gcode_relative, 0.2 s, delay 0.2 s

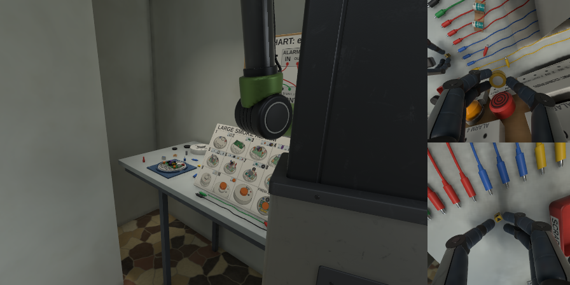R 275 -124 25, 8 -1 -100, 81 -59 7, 13, tips 0 -15 145, 12 15 146, -12 15 146. L 429 14 171, -3 -2 -100, 77 64 -4, 23, tips 0 20 145, 12 -20 147, -12 -19 146. Base. Camera -422 90 474, 89 37 -27, 39 -92 1

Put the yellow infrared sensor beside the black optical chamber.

T1 G91 G1 X0.0 Y0.0 Z0.0 A0.0 B0.0 C0.0 S13.4
T1 M100 (thumb) 0.0 3.7 -0.4
T1 M100 (index) 0.0 -3.4 -0.1
T1 M100 (middle) 0.0 -4.4 -0.1
T2 G91 G1 X0.0 Y0.0 Z0.0 A0.0 B0.0 C0.0 S8.1
